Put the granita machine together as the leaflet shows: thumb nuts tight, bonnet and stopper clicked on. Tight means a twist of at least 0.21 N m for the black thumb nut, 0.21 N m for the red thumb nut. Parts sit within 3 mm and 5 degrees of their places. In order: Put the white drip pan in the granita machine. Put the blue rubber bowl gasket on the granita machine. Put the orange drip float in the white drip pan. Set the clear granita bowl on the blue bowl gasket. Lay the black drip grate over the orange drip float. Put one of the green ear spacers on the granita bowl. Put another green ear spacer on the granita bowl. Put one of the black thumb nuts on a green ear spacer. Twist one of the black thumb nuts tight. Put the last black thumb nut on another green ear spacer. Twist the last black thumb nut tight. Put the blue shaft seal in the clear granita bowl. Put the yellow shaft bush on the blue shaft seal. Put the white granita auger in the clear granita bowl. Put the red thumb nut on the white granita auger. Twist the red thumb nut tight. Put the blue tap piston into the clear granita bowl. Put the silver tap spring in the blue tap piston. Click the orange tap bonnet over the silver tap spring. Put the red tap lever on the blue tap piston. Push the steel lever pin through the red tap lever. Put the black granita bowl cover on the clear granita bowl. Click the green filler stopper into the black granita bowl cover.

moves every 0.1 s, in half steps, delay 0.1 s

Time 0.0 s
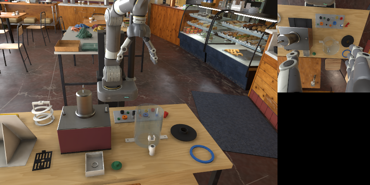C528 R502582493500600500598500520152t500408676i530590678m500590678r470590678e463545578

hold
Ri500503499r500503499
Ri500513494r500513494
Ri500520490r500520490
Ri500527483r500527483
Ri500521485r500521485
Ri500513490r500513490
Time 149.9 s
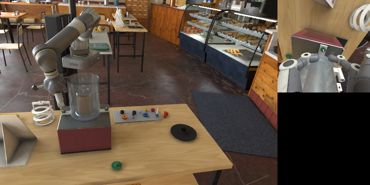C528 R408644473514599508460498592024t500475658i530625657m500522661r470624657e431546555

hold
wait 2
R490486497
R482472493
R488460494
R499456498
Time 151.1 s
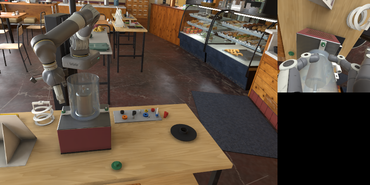C528 R408634473514599509460498592024t500475658i530625657m500522661r470624657e430542557

hold
hold
Rt500493508m500508507
Rt500474518m500529518
Rt500449519m500546518
Rt500447511m500551509
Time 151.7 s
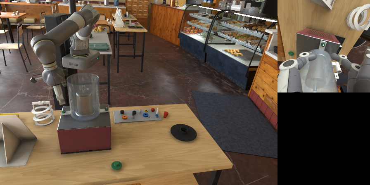C528 R408634473514599509460498592058t500460672i530625657m500542675r470624657e430542557

Rt500457500m500534501
Rm500522497
Rt500489497
hold
R500496500t500503499m500496499
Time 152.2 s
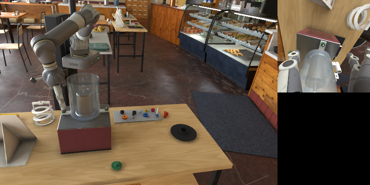C528 R408634473514599509460498592152t500408676i530625657m500589678r470624657e430542557

R496482498500496500500t500512500m500488500
R490464497500490500500m500488500
R486438495500482500500t500510499m500488500
R485412494500474500500t500507499m500489500
R486394498500466500500t500507499m500489500
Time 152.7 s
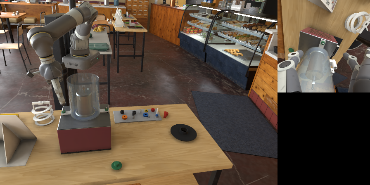C528 R406624472513599510450498587129t500421676i530625657m500573678r470624657e426540558

R489386506500462500500t500507500m500488500
R502384519502458499500t500507500m500488500
R516390531503454500500t500508500m500488500
R535404549503450500500t500509500m500488500
R551420566502446499500t500509500m500488500
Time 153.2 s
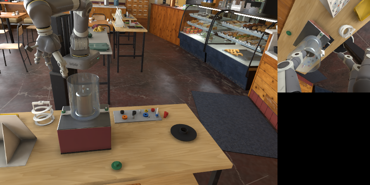C528 R406593477508599514420498560100t500431676i530625657m500555678r470624657e418531563

R567444580502442499500t500509500m500488500
R578470589503440500500t500509500m500488500
R584494589503438500500t500510500m500488500
R586510588501436502500t500510500m500488500
R586524585501436502500t500510500m500494500
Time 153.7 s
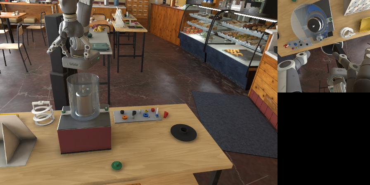C528 R426583499499599516400498507069t500444676i530625657m500537678r470624657e420516584

R586534582503436500500t500511500m500495500
R585544578503434500500t500512500m500496500
R583550575501434502500t500512500
R583554572501434502500t500513500
R583560568502434499500t500502499m500497499
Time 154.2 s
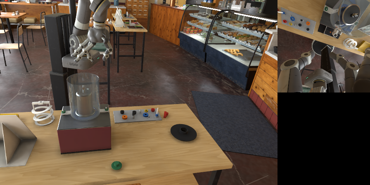C528 R450594521489599512416497446046t500460676i530625657m500529678r470624657e420509601

R580566562502434499500t500503498i500496503m500493498r500497503
R579570560500434500500t500502500i500499500m500499500r500501500
R578576556500436500500t500505499i500499501m500497499r500499501
R576580550502438499500t500507499i500496503m500494498r500496503
R576584543500440497500t500502500i500502499m500503501r500501499
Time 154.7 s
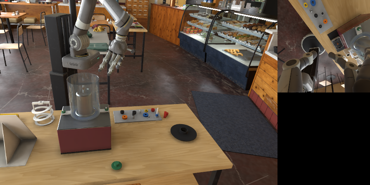C528 R472614537482598504466498406035t500466675i530623658m500525677r470623659e425510606

R572588535499440498500i500502498m500502501
R569592530499442498500t500500501i500503497m500506502r500503497
R567598521500446497500t500501501i500501499r500505496
R561602511500448497500e553538474
R556604500499452498500t500501500e554544468
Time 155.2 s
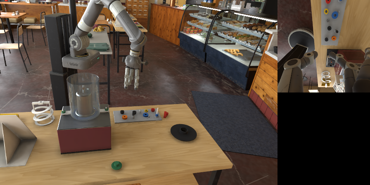C528 R492640546483598495522499403036t500469676i530625657m500528678r470621660e440517604

R549608488499456498500
R540610479500458497500
R528602474499464496500
R515590471498472497500
R507574477498480497500
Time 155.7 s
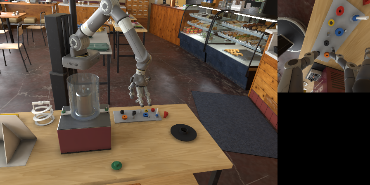C528 R503670542486598489559500419036t500469676i530625657m500528678r470624658e455532594

R501562482498486497500
R497544490500492497500
R498528497
R500512497
R499504498
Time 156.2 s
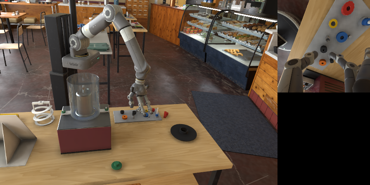C528 R504683539488599488567499426036t500469676i530625657m500528678r470624658e460541588

R499500498
hold
hold
hold
R500508500
R500518500
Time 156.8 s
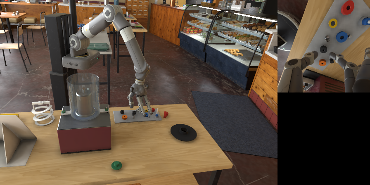C528 R504683539488599488567499425036t500469676i530625657m500528678r470624658e460541588

R499528498
R500530497
R500524500
R500514500
hold
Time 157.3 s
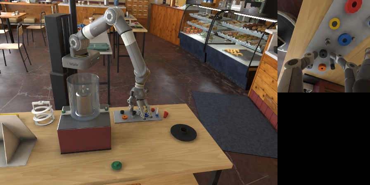C528 R504690538488599488567499425036t500469676i530625657m500528678r470624658e463545587

R498502501
Rt500504500m500495500r500501499
Rt500510500
Rt500505500m500495500
Rt500505500m500495500
Rt500501500m500499500
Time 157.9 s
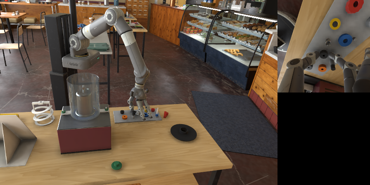C528 R503691539488599488567499425026t500475676i530625657m500524678r470623659e463546587

Rt500503499i500498502m500495498r500501499
Rt500506498i500493506m500491497r500497502
Rt500508497i500493506m500488496r500493506
Ri500492506m500489496r500492506
Ri500492506r500494505
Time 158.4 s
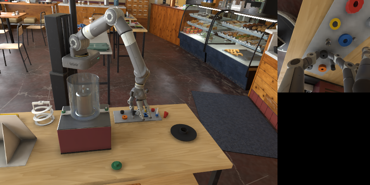C528 R503691539488599488567499425022t500477675i530619662m500522678r470616665e463546587

Ri500492506r500495504
Ri500492505r500493504
Ri500492505r500496502
R500496500i500492505
R500482500i500492505
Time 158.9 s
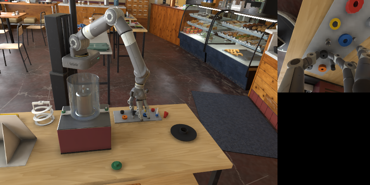C528 R503691539488599488567499425022t500477675i530606671m500521678r470603673e463546587

R498468497500502500500
R488452484500504500500
R474442470500508500500
R455436449500514500500
R439436434500518500500
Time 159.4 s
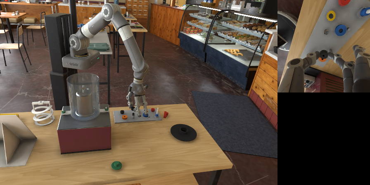C528 R499679534488599488563498422022t500477675i530600675m500521678r470602674e458539587

R430436425500520500500
R430434423501522502500
R433432423501524502500
R433434420500526500500
R436434420500526500500
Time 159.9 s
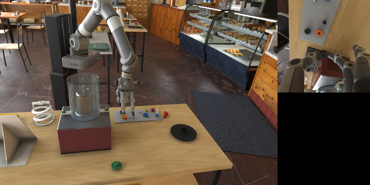C528 R480660513486599491545498411021t500477675i530599675m500521678r470602674e445531582

R439432421500524503500
R447434422500522503500
R455436426500518500500
R469444433500514500500
R482458443501512502500
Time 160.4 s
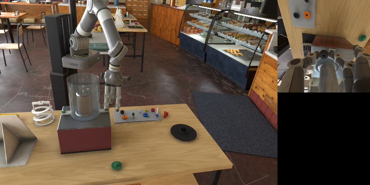C528 R465641491484599494526498403021t500477675i530599675m500521678r470602674e437529576

R495486461501508502500
R503508475498504501500
R503520488
R502520496
R500514500
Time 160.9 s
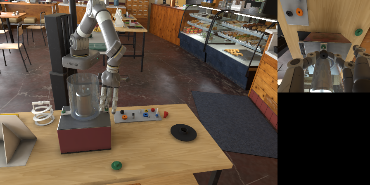C528 R464641483483598495520499402021t500477675i530599675m500521678r470602674e438535570

hold
hold
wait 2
R501502502
R500506503
R500512503
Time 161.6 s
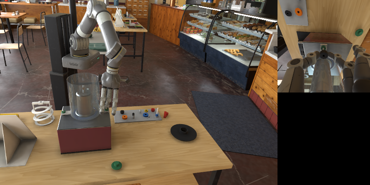C528 R464642483483598495521498402021t500477675i530599675m500521678r470602674e438535570

R501516502
R500516500
R500514500
R498510501
hold
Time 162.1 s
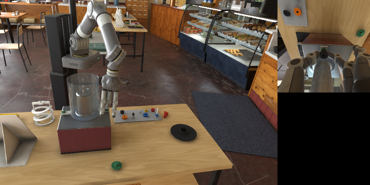C528 R464646483483598495521498402021t500477675i530599675m500521678r470602674e439536569

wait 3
Rt500504499m500494498r500503498
Rt500499500m500499500r500501500
Rt500498500m500501500
Rt500497500m500502500r500501499
hold
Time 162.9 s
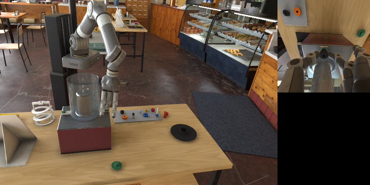C528 R464646484483598495521498402025t500475675i530599675m500523678r470602674e439536569

Ri500502499
R507500500498500504500i500505497r500505497
R521500501497500515500i500509495m500501500r500509495
R528502504496500521500t500499500i500514491r500514491
R527504502496500518500i500513491r500512491
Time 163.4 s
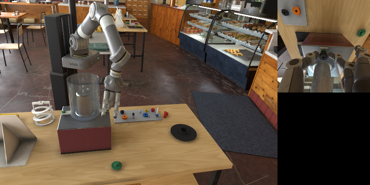C528 R467647484476597493521498402028t500474675i530606671m500525678r470608670e442539569

R513502507497500512500i500511492r500510492
R499500521498500507500i500509492r500509493e504494512
R484500522i500507494r500507494
R468498504500500500500
R458500495i500503497
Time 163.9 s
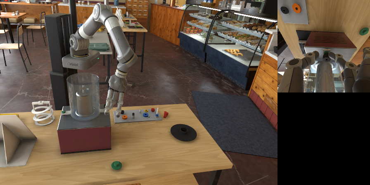C528 R467647487469595491521498402031t500473675i530622659m500527678r470623659e447540572

R448500498r500501499
R461500489i500501499m500493499
R493498462m500492498
R521500456m500496499
R534502482m500499500
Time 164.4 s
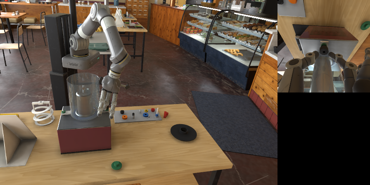C528 R460647481469595492520498402029t500473675i530624657m500525678r470624657e444540570

R544500504t500501500m500501501
R558502503t500505499
R540504509t500508499m500501500
R505502536t500509499
R479498544t500505499
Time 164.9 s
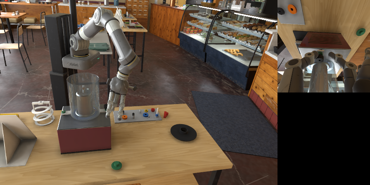C528 R470647482468594492521499402031t500471676i530624657m500525678r470624657e448545568

R466496518t500500499
R458502497t500499500
R448502498t500498500m500495499
R461500489m500493499
R492498461m500491498
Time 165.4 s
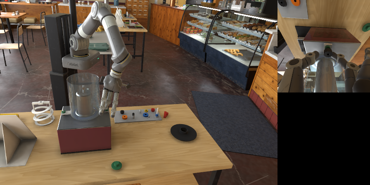C528 R460647486469595491521498402034t500473676i530624657m500530679r470624657e444538572

R521502456m500496499
R535504483m500500501
R544498504m500501501
R557500502t500505499m500501500
R540504509t500508499
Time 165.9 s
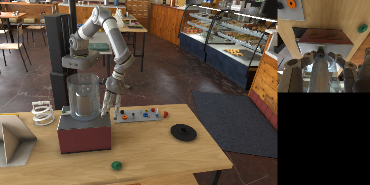C528 R466647481469595492521499402036t500466677i530624657m500525678r470624657e446544568

R507502538t500509499
R479498544t500505499
R465498520t500501500
R458502497t500499500
R446502496
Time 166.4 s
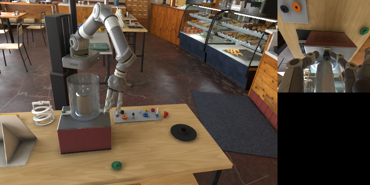C528 R466647487469595491521497402034t500474676i530624657m500530679r470624657e447540573

R461500489m500493499
R493498462m500492499
R521502456m500496500
R535504483m500499500
R544498504m500501500
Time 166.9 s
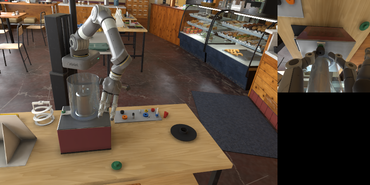C528 R461647480468594492520499402032t500469677i530624657m500524678r470624657e445542568

R558502503t500505499
R540504509t500507498
R507502535t500509498m500501500
R479498544t500505499
R465496520t500501500
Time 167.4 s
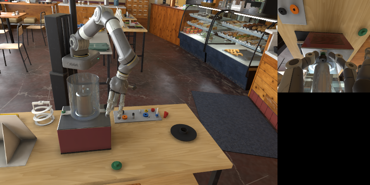C528 R469647486468595492521498402029t500473676i530624657m500525678r470624657e448543570

R458502497t500499500
R446502496m500495499
R461500489m500493499
R493498462m500492498
R521500456m500497499
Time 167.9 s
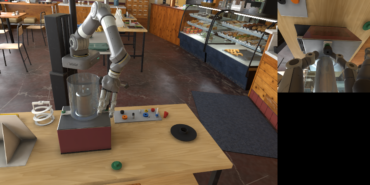C528 R459647484469595491521498402030t500473676i530624657m500526678r470624657e444538572

R537502482m500500501
R545500503t500501500m500501501
R558502503t500505499m500501500
R540504509t500508499
R505502536t500509498
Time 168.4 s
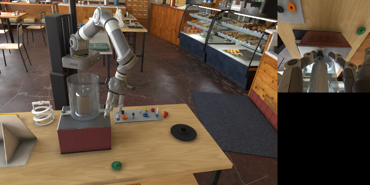C528 R470647481468595492521499402035t500467677i530624657m500525678r470624657e448546568

R479498544t500505499
R465496520t500501500
R458502497t500499500e476480496
R448502498m500495499
R461500489m500493499
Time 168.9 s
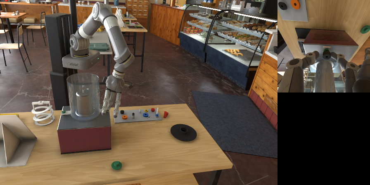C528 R463647486469595491521498402035t500473676i530624657m500532679r470624657e445539572

R493498462t500499500m500491499
R521500456m500496499
R534504482m500501500
R542500503m500502500
R557502502t500505499
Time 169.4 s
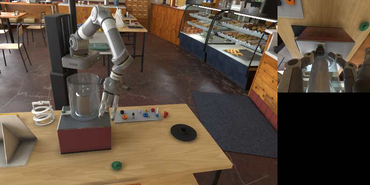C528 R463647480468595492520499402035t500467677i530624657m500525678r470624657e445543568

R541504511t500508498
R507502538t500509498
R479498544t500505499
R465496517t500501500
R458502497t500499500
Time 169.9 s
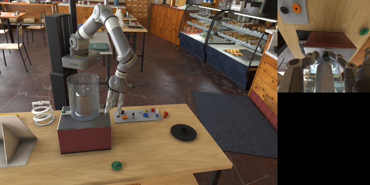C528 R467647487469595491521498402031t500474675i530624657m500528678r470624657e447541572

R448502498m500496500
R461500489m500493499
R493498462m500491499
R521500456m500496499
R534502482m500500499
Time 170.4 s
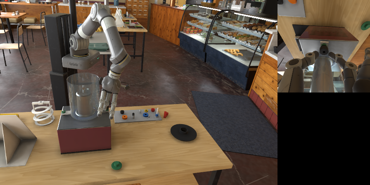C528 R460647481469595492521498402029t500473675i530624657m500524678r470624657e444540570

R542500503m500501500
R557502502
R541504511t500508499
R508502537t500509498
R488498547t500505499
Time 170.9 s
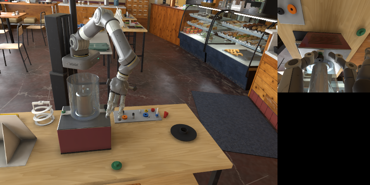C528 R470648483468594492521499402031t500471676i530624657m500525678r470624657e448545568

R492496526t500501500
Rt500499500
hold
R498500501
R489500499
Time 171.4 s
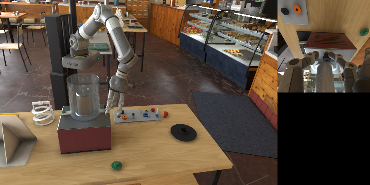C528 R469648487469595492521498402029t500473675i530624657m500525678r470624657e448541572

R474500492
R457500493
R446500499
R460500488m500493499
R492500461m500492498
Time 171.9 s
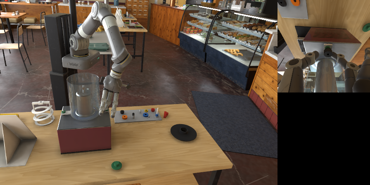C528 R460648486469595491521498402034t500473675i530624657m500530679r470624657e445538572

R521500459
R535502483m500499500
R544498501t500501500m500501500
R558500503t500505499
R541502511t500508499m500501500
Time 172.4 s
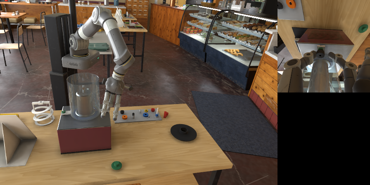C528 R466647481469595492520499402036t500465677i530624657m500525678r470624657e447544568

R507502538t500509498
R479500544t500505499
R466498518t500501500
R458500497t500499500
R446502496
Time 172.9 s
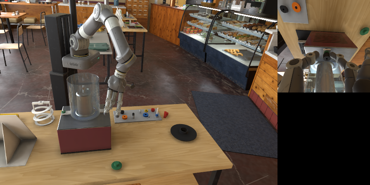C528 R466648487469595491521498402034t500474676i530624657m500530679r470624657e447540572

R461500489m500493499
R493498462m500492499
R521500456
R535502483m500499500
R544500504t500501500m500501500
